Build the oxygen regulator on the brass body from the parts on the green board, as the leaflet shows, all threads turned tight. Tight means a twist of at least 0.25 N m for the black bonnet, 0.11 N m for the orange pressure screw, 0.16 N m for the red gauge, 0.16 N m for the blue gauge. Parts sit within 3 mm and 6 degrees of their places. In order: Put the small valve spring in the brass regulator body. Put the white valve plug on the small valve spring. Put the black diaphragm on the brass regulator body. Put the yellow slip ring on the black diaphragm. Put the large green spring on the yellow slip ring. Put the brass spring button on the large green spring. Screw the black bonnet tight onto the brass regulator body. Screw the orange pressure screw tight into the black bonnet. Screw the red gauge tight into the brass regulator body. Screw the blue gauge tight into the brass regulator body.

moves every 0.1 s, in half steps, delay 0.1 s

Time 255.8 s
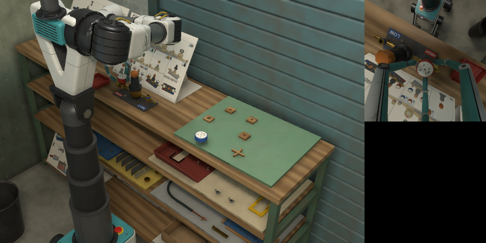C536 R439764695510599490431514571056t500466700i529517700m470517700e491677632

R497498497483352514500
R498498499483352514500
R498498499484352515500
R498498499486352514500e500478506
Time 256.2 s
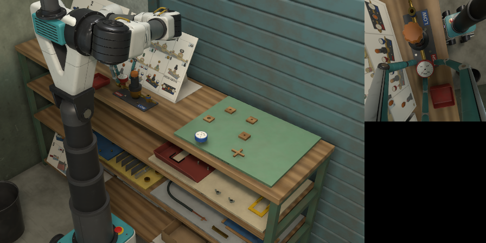C536 R439764694510599490402508483056t500466700i529517700m470517700e491673634

R498498499486352514500
R497498500486352514500
R497498500487376512500
R497498500492422509500
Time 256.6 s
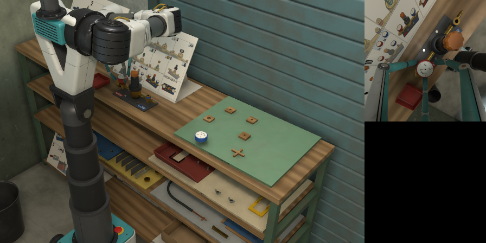C536 R439764695510599490447497415056t500466700i529517700m470517700e491670634

R498498499496462505500
hold
hold
hold
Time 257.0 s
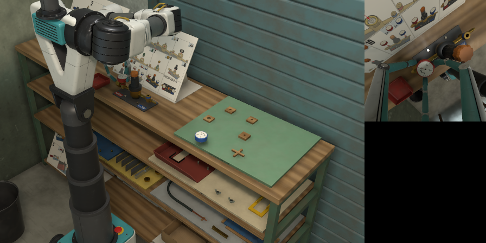C536 R439764695510599490469494405056t500466700i529517700m470517700e491669635

R498498499501502498500t500503500i498498500m503498500
Rt500505500i496497500m505497500
Rt500505500i496497500m505497500
R498498499500502500500t500505500i495498500m505497500
R498498499500506500500t500501500i495498500m501499499
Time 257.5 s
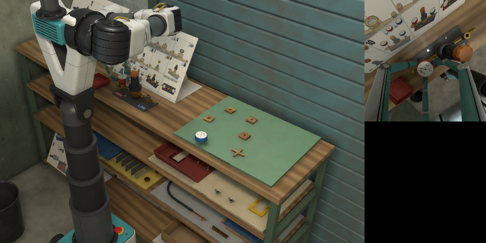C536 R439764695510599490469494405048t500470700i527515700m473515700e491669635

R498498499501516498500t500502499i498499499m503498498
R497500497505552494500t500508498i492495498m510494497e500498500
R496498499511592491500t500513496i486492495m517490495
R496498499513622488500t500516496i482491495m520488495
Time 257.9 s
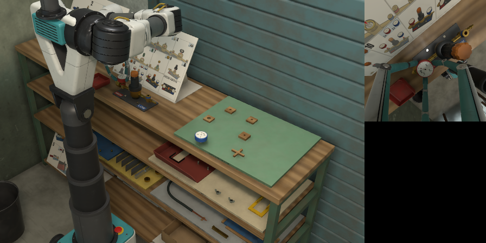C536 R439764695510599490463495407046t500470700i525514700m474515699e491670635

R498498499514636486500m518488494
R498498499514642486500i481492495m517487495
R498498499514644486500e498518496
R498498499514644486500
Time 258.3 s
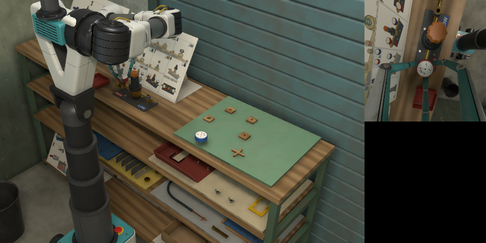C536 R439764695510599490409505459043t500472699i525513699m476515699e491672634

R498498499516644485500
R498500499514642483500
R498500499514642483500e494524495
R500500500514644483500i482493495m517486494
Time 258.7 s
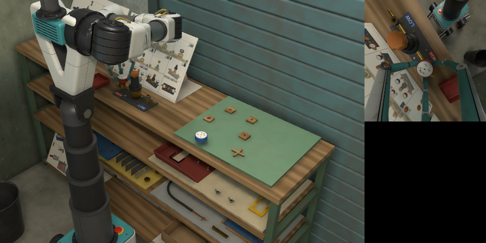C536 R439764694509599490405512529043t500472699i524512699m475515699e491676633

R500500500514644483500
R501500498514644483500e495524493
R501498498514644483500i483493496m519487494
R501498498514644483500
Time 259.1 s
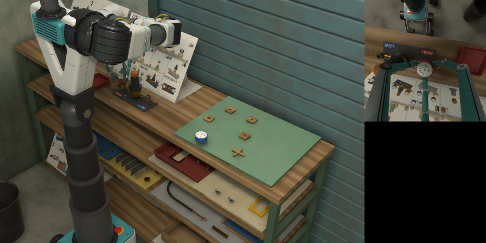C536 R439764695509599490467512593043t500472699i523513698m474514700e491680632

R501500498514642483500
R501500498514642483500e489530491
R503500497513640485500
R501500496512626486500
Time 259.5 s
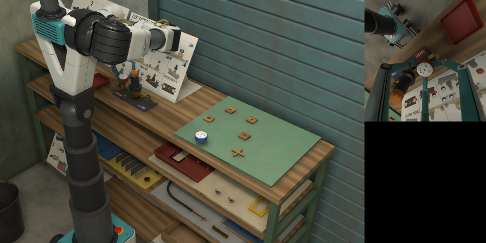C536 R439764695509599491546504589043t500473699i523514698m474515700e490685630

R501500496510606488500
R501500496508584488500e490518497
R500502497505568491500t500513497i482493496m518485493
R500502497504554493500
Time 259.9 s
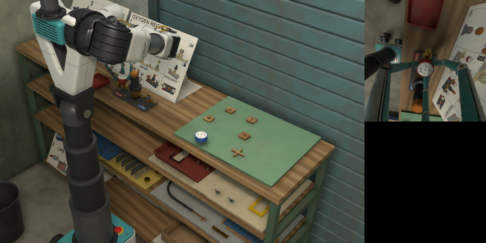C536 R439764695509599491590496544043t500473699i525513698m476516700e489690628

R500502497502544494500i479496496m515483494
R500502497502530494500
Ri478497495m515482493
hold
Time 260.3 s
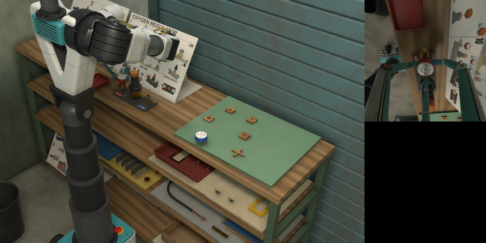C536 R439764695509599491598493518043t500473699i526512699m477517700e488692628

hold
Ri478497495m514481493
hold
Rt500507499i489499498m507490497
Rt500500501i500499500m500501500
Rt500499500i501500500m499501500
Rt500499499i501501500m499501500
Rt500499499i501501500m498501500
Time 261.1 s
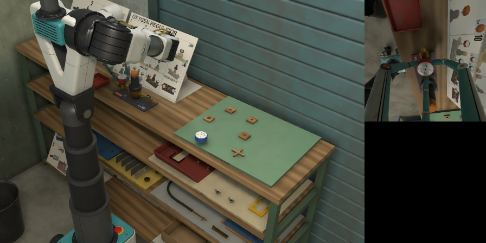C536 R439764695510599491598492515046t500471700i527513699m477517700e487692628

Rt500498500i502501500m497501500
Rt500497500i503502500m497501500
R497498500i502501500
Ri500501500m497501500
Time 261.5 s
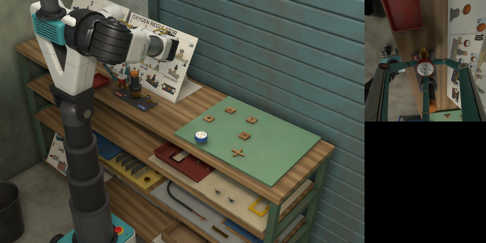C536 R439764694510599490598491515052t500468699i530515699m474519700e487692628

Ri499501500m497499499
Rt500499501m498499500
Ri500501501m499499500
Ri500501500m500499500
Ri500501500
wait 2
R498476499500496500500t500497500i503502500m497501500
R498452499499490502500e518458513
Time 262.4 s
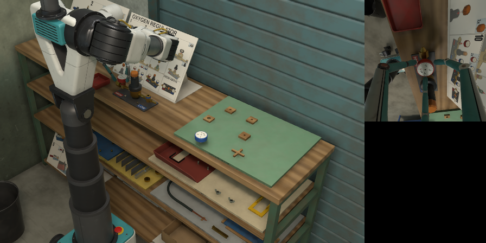C536 R439764695510599490598491515056t500466700i530517699m470517700e487692628

R498416499499468504500i502501500m498501500e534426518
R501390496496442507500e543396523
R508376478494416510500e562386511
R518380455492398512500e576382497
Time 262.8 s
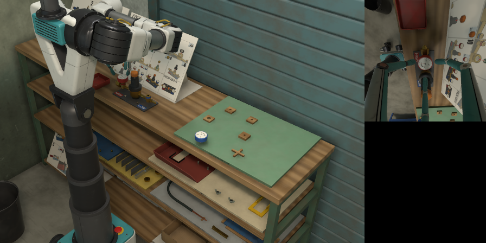C536 R439753695510599491595493530061t500463700i532519699m468518699e491682630

R535416419492392512500e597404469
R548456391492394512500e608440444
R561490373491400511500
R567510368492406509500
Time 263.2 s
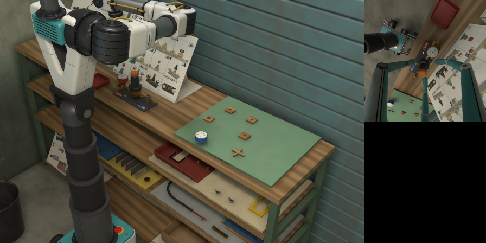C536 R444738684508599494562500578061t500463700i532518699m468518699e506666627

R576516373494408508500
R581522377494410508500
R588522384494410508500
R593522390495410506500
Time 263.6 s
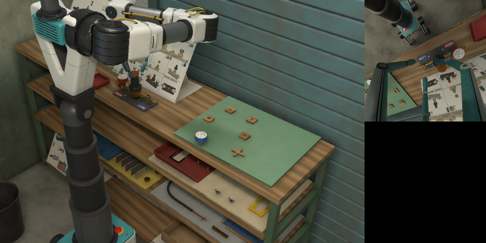C536 R456740664506600495513504599061t500463700i532518699m468518699e524666611

R598520394496410507500
R601520397496410507500
R602520398496410507500
R604520399498410506500
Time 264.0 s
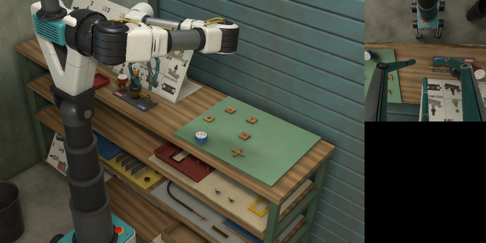C536 R473744646504600496463505593061t500463700i532518699m468518699e538665589

R603520401499410504500
R603520401499410504500
R604520399497410503500
R604520399500410503500
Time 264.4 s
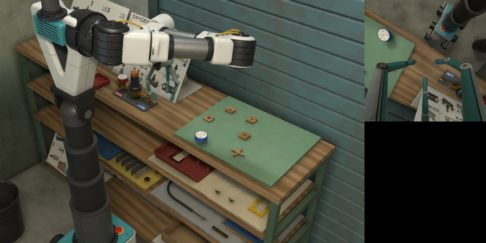C536 R490748629503600498422504562061t500463700i532518699m468518699e547663562

R604520399500410503500
R604520399500410503500
R603522401500408503500
R597526407502410501500
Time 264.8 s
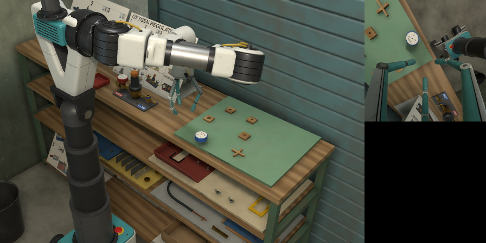C536 R508751613501600499401501516061t500463700i532518699m468518699e547660534

R575542427502420501500
R549556452502436501500
R524556475500458500500
R508544491
